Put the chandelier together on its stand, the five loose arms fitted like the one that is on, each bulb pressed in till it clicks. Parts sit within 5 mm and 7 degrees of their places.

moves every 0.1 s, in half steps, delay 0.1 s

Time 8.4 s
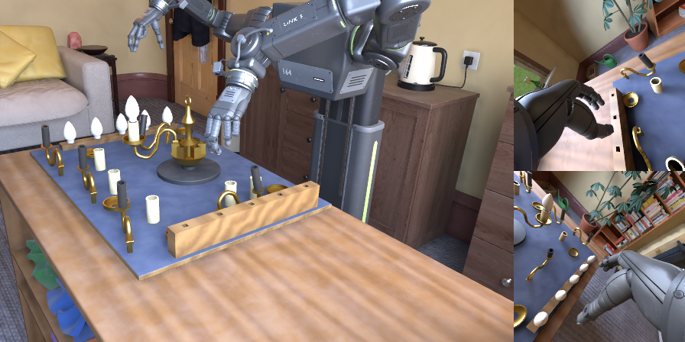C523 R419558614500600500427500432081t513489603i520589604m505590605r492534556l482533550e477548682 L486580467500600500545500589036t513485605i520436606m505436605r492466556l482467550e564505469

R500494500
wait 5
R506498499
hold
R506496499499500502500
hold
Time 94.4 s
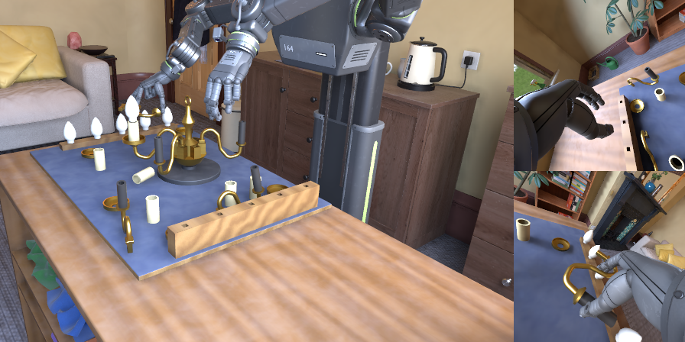C523 R423599589491599487401491505070t513498605i520580607m506581605r492536547l481535543e456537667 L486563467500600500545500589036t513485605i520436606m505436605r492466556l482467550e564488469

R493504492529468531500
R499502492529470531500
R503502490529470531500
R507500488531470529500
R512500484532470527500
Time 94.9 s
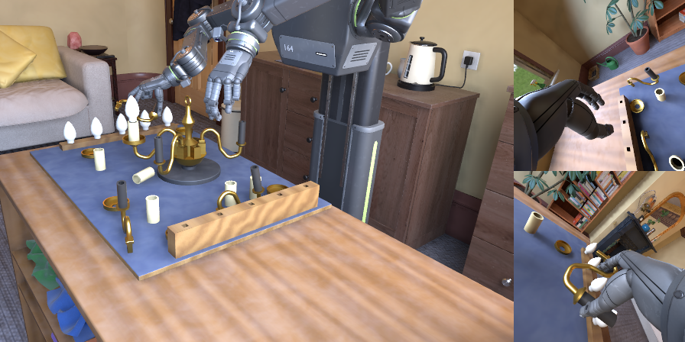C523 R420600588471596502406472480070t513498605i520580607m506581605r492536547l481535543e459545666 L486563467500600500545500589036t513485605i520436606m505436605r492466556l482467550e564488469

R518498481532470527500e532566492
R524498479535472527500e546584493
R530496478536472526500e563596491
R536496477536474526500e565592488
R541494474537474524500e568590482
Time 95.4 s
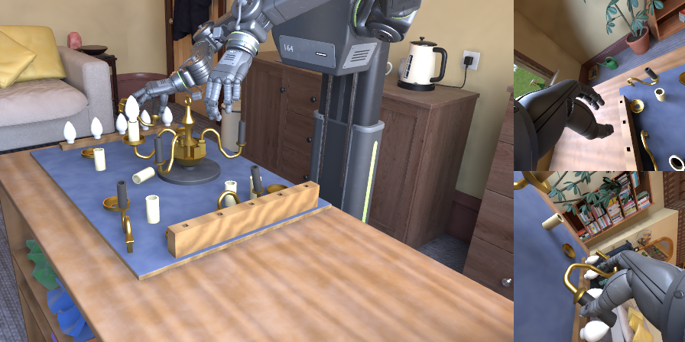C523 R423600585452586515419463455070t513498605i520580607m506581605r492536547l481535543e465557664 L486563467500600500545500589036t513485605i520436606m505436605r492466556l482467550e564488469

R548492471539474525500e567584476
R552492470540476524500e566578471
R556490468540476524500i498494501m500487500e566572468
R560488466541476522500e563566465
R563488465541476522500e567562463
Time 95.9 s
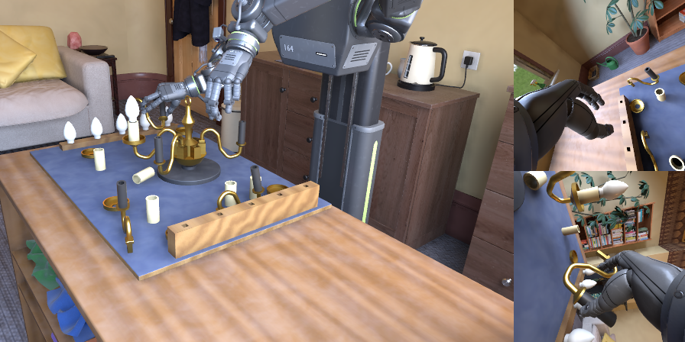C523 R431598580435572526435466432070t513498605i520580607m506581605r492536547l481535543e478574660 L486563467500600500545500589036t513485605i520436606m505436605r492466556l482467550e564488469

R566488465541478522500e572558463
R571486464541478522500e581556459
R578484462542480521500e589554455
R585482460544480522500e601550452
R595480457545482520500e621546443
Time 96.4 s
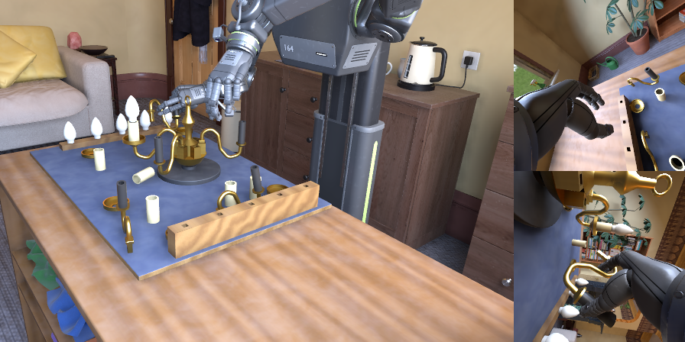C523 R444596573421552533451479415070t513498605i519581607m506581606r492536547l481535543e493586652 L486563467500600500545500589036t513485605i520436606m505436605r492466556l482467550e564488470

R606476456546484519500e643538437
R613476456546488519500e661526433
R613480456545490517500e651510438
R590498466534492514500e607500457
R563516475523494510500e559496477
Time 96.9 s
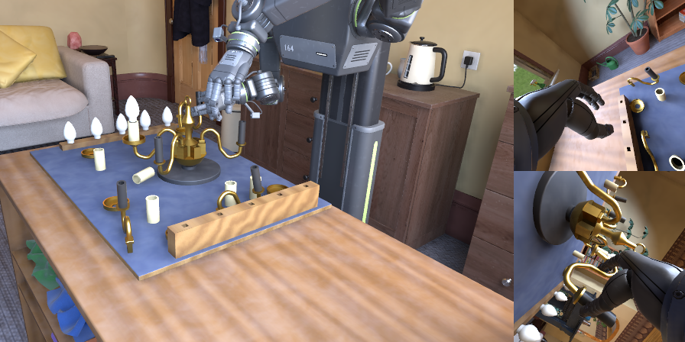C523 R464591564412530537461502408070t513498605i519581607m506581606r492536547l481535543e520593641 L486563467500600500545500589036t513485605i520436606m505436605r492466556l482467550e564488470

R534522489513498505500
hold
Rt499523500i500494501
hold
R502500501
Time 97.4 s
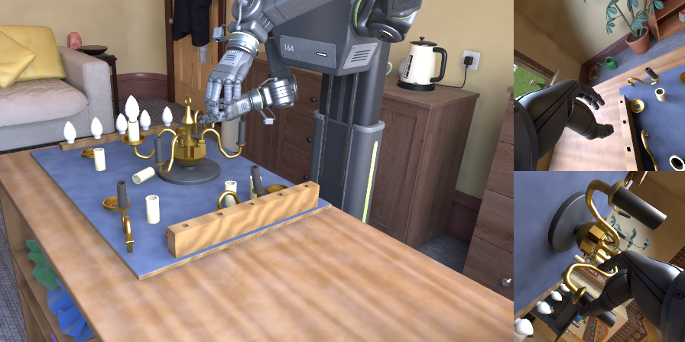C523 R472593561410522538463510408070t513498605i519581607m506581606r492536547l481535543e528592638 L486563466500600500545500589036t513485605i520436606m505436605r492466556l482467550e564488469

hold
hold
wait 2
R499500504
hold
hold
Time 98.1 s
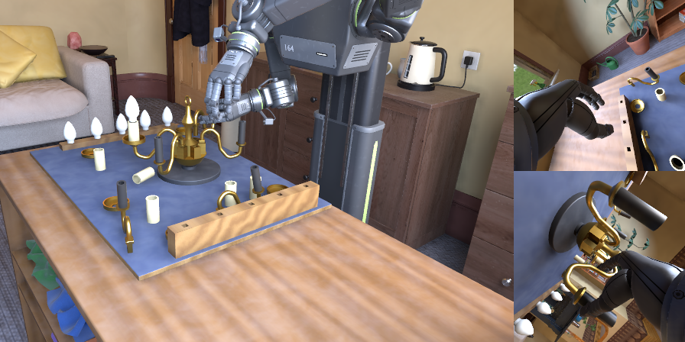C523 R472593561410522538463510408070t513498605i519580607m506581606r492536547l481535543e528592638 L486563466500600500545500589036t513485605i520436606m505436605r492466556l482467550e564488470

hold
hold
R500504500500498503500
R499510502502498504500
R499514502
R499514502
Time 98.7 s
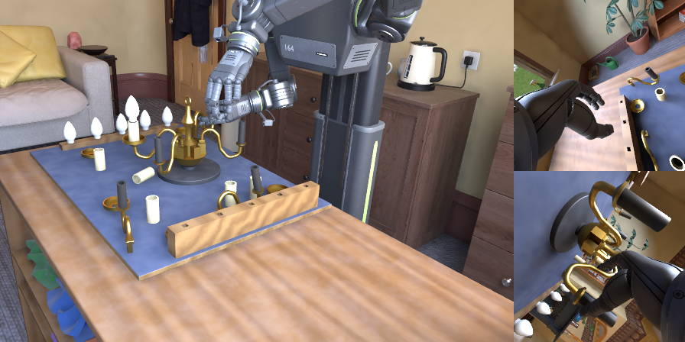C523 R471595561410521538463510407070t513498605i519580607m506581606r492536547l481535543e527592639 L486563466500600500545500589036t513485605i520436606m505436605r492466556l482467550e564488470

R502514501
R502512501
hold
hold
hold
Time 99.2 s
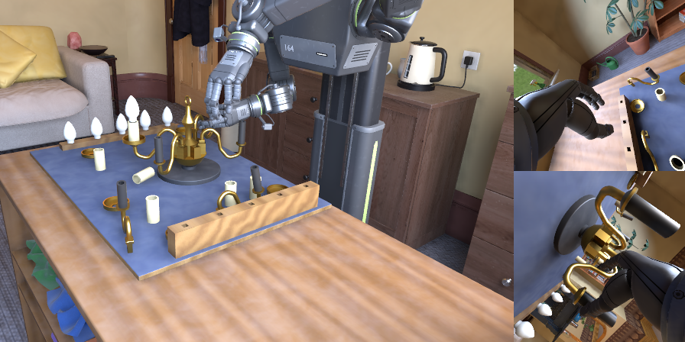C523 R471597561410520538464510407070t513498605i519580607m506581606r492536547l481535543e527592639 L486563466500600500545500589036t513485605i520436606m505436605r492466556l482467550e564488470

hold
R502508501503500500500
R500518500
R500526500
R500528503t500517501i499496501m500490500
R500522503499500502500t500506501i500499500m500497500
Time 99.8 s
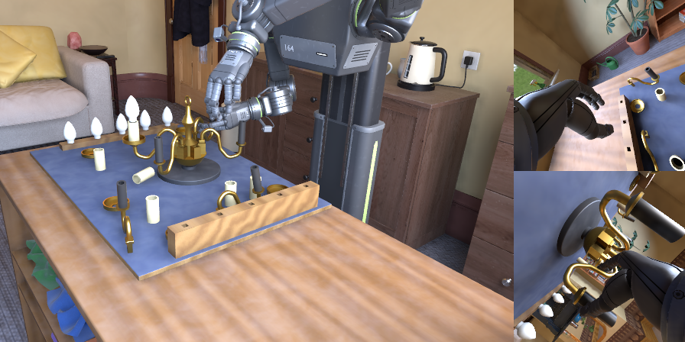C523 R471599561410520538464511408070t513498605i519580607m506581606r492536547l481535543e527592639 L486563466500600500545500589036t513485605i520436606m505436605r492466556l482467550e564488470

R502516504496500502500t500499500i500501500m500501500
Rt500499500i500501500m500501500
Rt500499500m500502500
Rt500499500i500501500m500502500
Rt500497500m500504500
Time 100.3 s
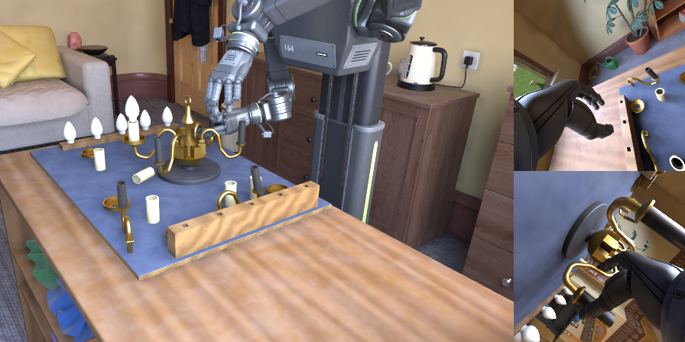C523 R471602561409519538463510407074t513496605i520582607m506583606r492536547l481535543e526592640 L486563466500600500545500589036t513485605i520436606m505436605r492466556l482467550e564488470

Rm500503500
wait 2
R510498497 L515504487500496500500
R519494495 L532512469500492500500
R527492491t500499500i500501500m500501500r500500501l500500501 L553520445500488500500e554534474
R531490489t500498500i500503499m500502500r500499504l501498502e530496488 L570528427500484500500e570544469
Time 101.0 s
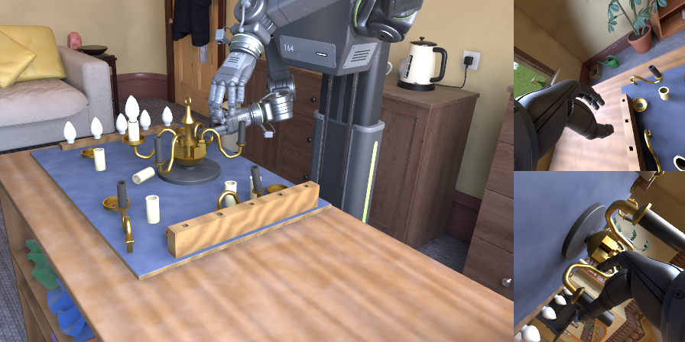C523 R473602560409520538463510407079t513493604i520583606m506587606r492536547l481535543e527592639 L488564464500600500543500590036t513485605i520436606m505436605r492466556l482467550e565489469

R527484491i500505499r500499503l501498505e537494488 L581532416500480500500e578544472
R518474494t500498500r500498505l500499503e540492488 L588536411500478500500e584550474
R510456497i500504499r500500503 L589536409497478500500e586554478
R503438500499498502500r500500503l500500501 L590536408498478499500e585556483
R497424490493492499500r500500502 L588536407498478499500e581562487
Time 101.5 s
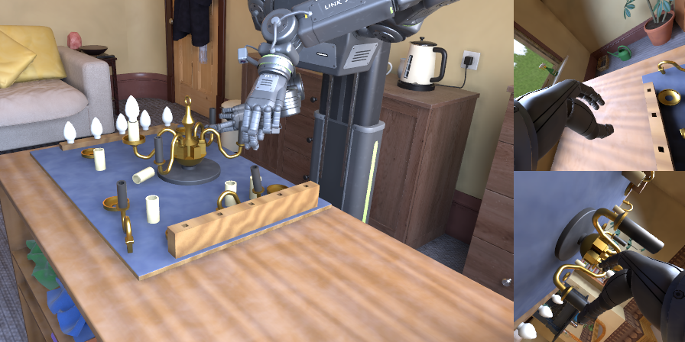C523 R477597559409520538464510407081t513490603i520588605m506588606r492534553l481534547e533591637 L504571447500600501531500595036t513485605i520436606m505436605r492466556l482467550e581498463

R496418476487486500500t500504501i500497501m499498500r500499503l501499503 L590536408498478499500
R497432455478478498500t500509501i500492501m499493500r500499502 L585534411498478499500e571558497
R501448437470470499500t500514501i500489501m500489500 L581532416497480500500
R502464426466466498500t500512500i500492499m500489499e439524480 L567526431498484499500
R503472421466464498500t500510499m500489499e418526479 L552520450498488499500
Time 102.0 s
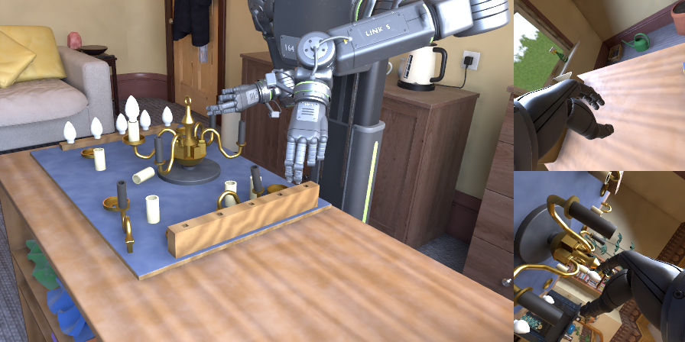C523 R477584550406524523476499403064t513502605i519577607m505580606r492534556l482533550e533592634 L521578428500600500517500599036t513485605i520436606m505436605r492466556l482467550e596509462

R505474420466462498500t500511500i501495499m500488500e397526475 L531510471498492499500
R506476418467460497500t500507500i501489500m500489500e401520473 L515504487
R509476421469458494500t500506500i500489500m500495500e414516473
R513478421471456492500i500495500m500497500e429510474
R515478423473456492500t500501500e437508473
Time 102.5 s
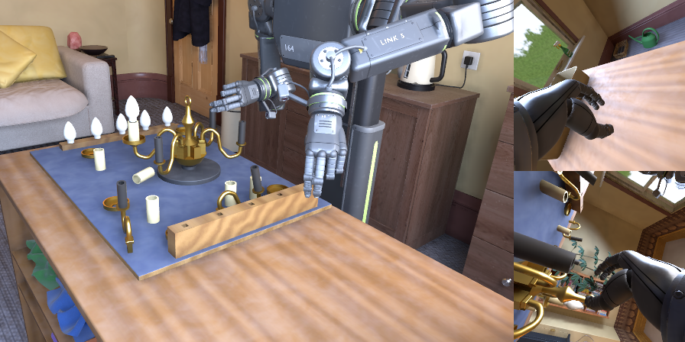C523 R478579533404528492501477403039t513514604i520565605m505565605r492534556l482533550e516597629 L526580423500600500512500599036t513485605i520436606m505436605r492466556l482467550e600512462

R516478424477454490500t500508499i500496499m500495499r500500499l500500499e437504473
R514480424480454487500t500502500i500498500m500499500l500500501e432502470
R512482426484452485500t500499500i500499500r499500500l500500501e422498467
R508484425486452482500e411494461
R502484426492454478500
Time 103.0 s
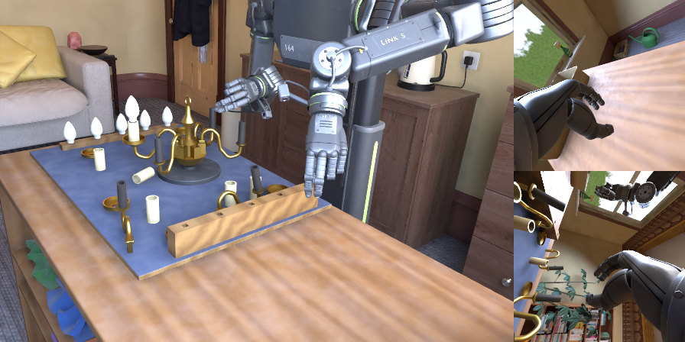C523 R481576516414532460527462412034t513517604i520563605m505563605r491533555l482533550e504598623 L527580423500600500512500599036t513485605i520436606m505436605r492466556l482467550e600512462

R496486424498458473500
R492484420505462468500r501500500
R492482413511470463500
R493478408516478460500
R502480410520488455500e447464382
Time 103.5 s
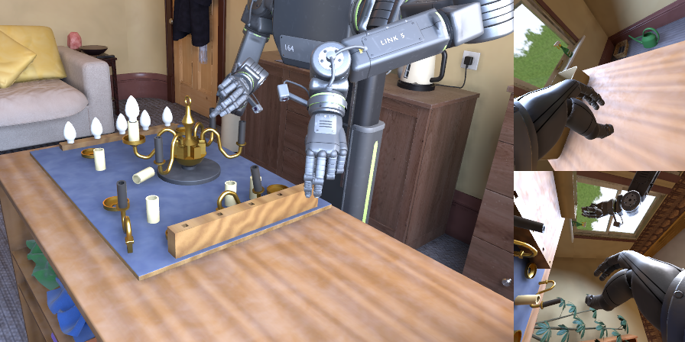C523 R481573499435548441540456420035t513515604i520563605m505563605r492534556l482533551e486595611 L526580423500600500512500599036t513485605i520436606m505436605r492466556l482467550e600512462

R507486417521494453500e453456385
R508496428521502453500e455454399
R506504441520510455500e468456414
R501512453519516456500e474460429
R498516460519520456500e477460439
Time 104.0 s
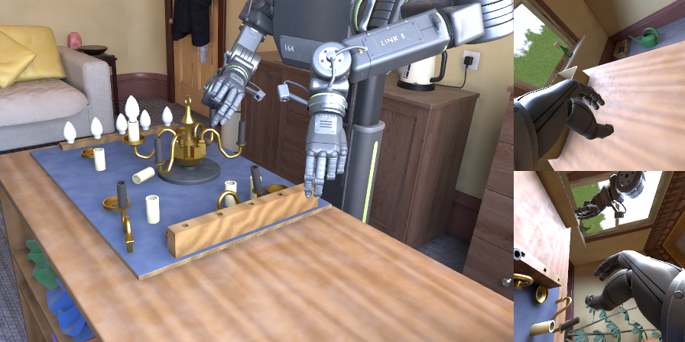C523 R483573483454573449527457414035t513515604i520563605m505563605r492534556l482533551e477587589 L526580423500600500512500599036t513485605i520436606m505436605r492466556l482467550e600512462

R497520468518524458500e474460446
R498520473518526461500e473458451
R503520480518528461500e475458455
R507516485517528462500e478456457
R513516490518530464500e481456457
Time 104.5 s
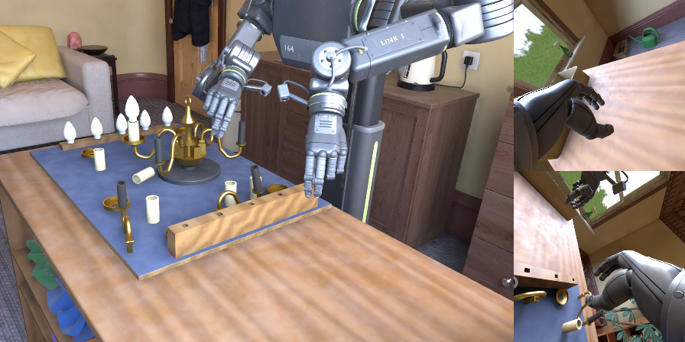C523 R484578477470589466501465406035t513515604i520563605m505563605r492534556l482533551e472579579 L526580423500600500512500599036t513485605i520436606m505436605r492466556l482467550e600512462

R517514491517532465500e483456456
R521516489519534466500e466434453
R526516490520534468500e435388447
R525516497522538472500e420348443
R519516505523540474500e432332441
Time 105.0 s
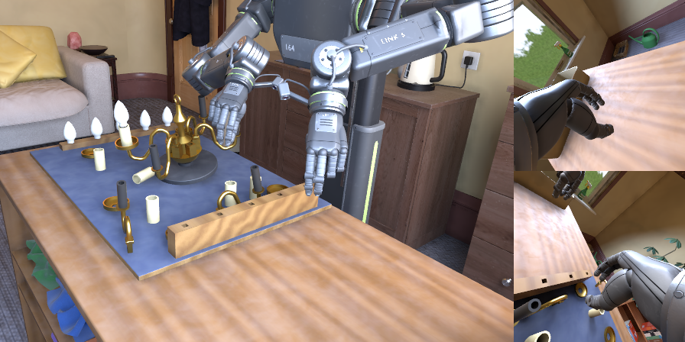C523 R489581476486597482474479406035t513515604i520563605m505563605r492534556l482533551e466568570 L527580423500600500512500599036t513485605i520436606m505436605r492466556l482467550e600512462

R515516514523544477500e459344445
R516514522523544477500e484364449
R518512522523544480500e504384452
R521512519523542480500e519402454
R522512514523542480500e529422457
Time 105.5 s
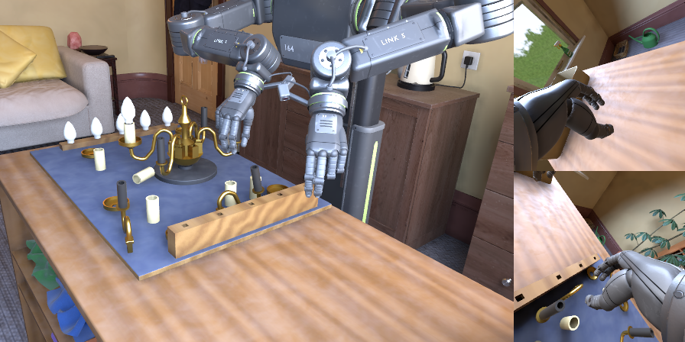C523 R493585478498600498449497414035t513515604i520563605m505563605r492534556l482533551e458539559 L527580423500600500512500599036t513485605i520436606m505436605r492466556l482467550e600512462

R526514515522542479500e535438459
R530514516520542480500e536450464
R533516516519538482500e539464467
R530526516515530487500e531486476 Le500500500
R525536514510520490500e524506483
